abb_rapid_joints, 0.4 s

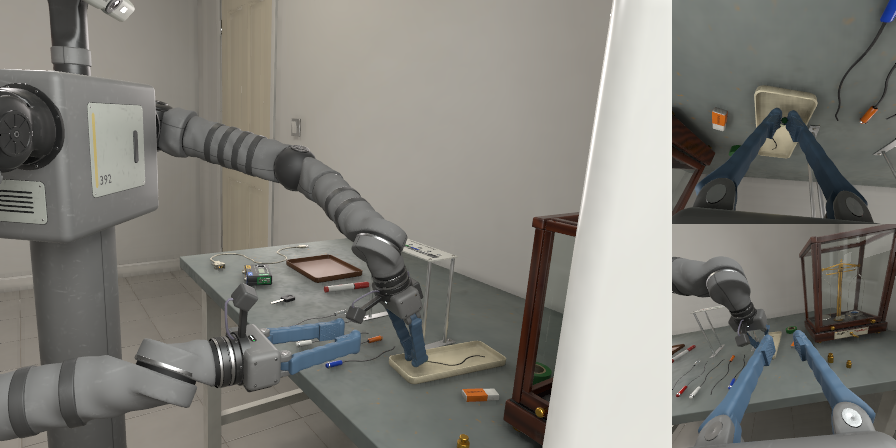R joints -5 39 -12 114 -85 16 -66, 558 -202 160, 81 59 0, 59 -81 0, 30. L joints 79 0 -102 56 -142 88 -112, 683 14 33, 33 20 -92, -51 86 0, 8. Camera 614 -864 475, -11 97 -21, 99 12 5
T_ROB_R: MoveAbsJ [-5.1,39.3,-12.0,114.0,-84.8,16.0,-65.8], vmax, fine, tool0;
T_ROB_R: g_MoveTo 30.2;
T_ROB_L: MoveAbsJ [78.7,0.4,-102.2,55.6,-142.4,88.1,-111.7], vmax, fine, tool0;
T_ROB_L: g_MoveTo 8.0;

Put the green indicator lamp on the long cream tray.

T_ROB_L: MoveAbsJ [77.9,-0.1,-102.5,54.5,-142.6,87.2,-111.2], vmax, fine, tool0;
T_ROB_L: g_MoveTo 0.3;
